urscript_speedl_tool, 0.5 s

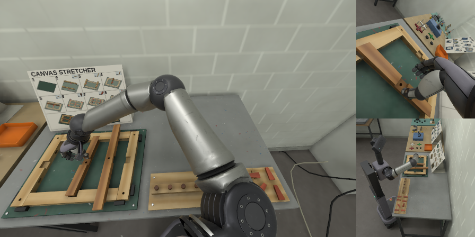R -390 513 254, 0 100 -4, -100 0 -4, 44, tips 13 11 104, 18 68 105, 3 68 105, -11 68 102. Base. Head -43 48. Camera 587, 0 74 67, 100 0 0

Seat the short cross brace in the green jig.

speedl(in_tool([-0.004, 0.000, 0.092, 0.00, 0.00, 0.02]), a=5)
rq_move(114)
set_thumb([0.000, 0.000, 0.000])
set_index([0.000, 0.000, 0.000])
set_middle([0.000, 0.000, 0.000])
set_ring([0.000, 0.000, 0.000])
set_base([0.000, 0.000, 0.000])
set_head([0.00, 0.00])
